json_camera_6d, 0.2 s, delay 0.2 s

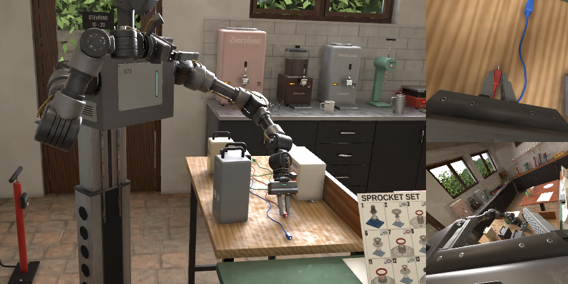R -94 -277 1313, 68 -11 73, 68 48 -56, 110. L 287 281 1772, 5 97 -24, -99 1 -16, 15. Base. Camera 757, 4 -96 -27
{"right": {"position": [-0.094, -0.277, 1.313], "rotation": [0.291, -0.871, -0.397, 0.676, 0.480, -0.559], "gripper": 0.110}, "left": {"position": [0.287, 0.281, 1.772], "rotation": [0.158, -0.244, -0.957, -0.986, 0.006, -0.164], "gripper": 0.015}, "base": [0.000, 0.000, 0.000]}

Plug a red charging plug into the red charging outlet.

{"right": {"position": [-0.094, -0.277, 1.313], "rotation": [0.291, -0.871, -0.396, 0.676, 0.480, -0.559], "gripper": 0.110}, "left": {"position": [0.288, 0.262, 1.769], "rotation": [0.191, -0.244, -0.951, -0.979, 0.017, -0.202], "gripper": 0.000}, "base": [0.000, 0.000, 0.000]}
